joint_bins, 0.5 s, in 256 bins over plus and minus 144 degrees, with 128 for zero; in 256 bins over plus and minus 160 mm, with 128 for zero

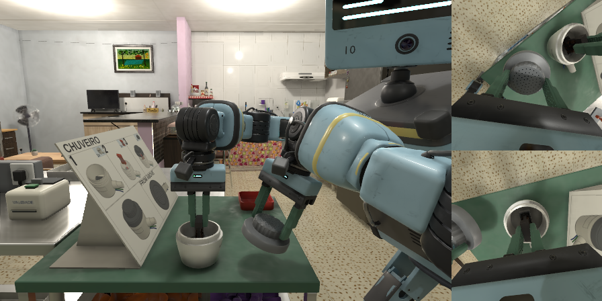R joints 122 2 -86 59 91 -96 -23, 591 5 91, 0 -1 -100, 98 -17 0, 15. L joints 117 29 -79 123 76 -94 123, 448 60 100, 32 -11 -94, 47 -84 26, 67. Torso joints 392. Base. Camera 636 539 341, -19 -97 -18, -98 19 0

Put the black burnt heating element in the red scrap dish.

133 136 129 139 133 125 132 1 128 128 128 128 128 128 128 133 126 128 128 128
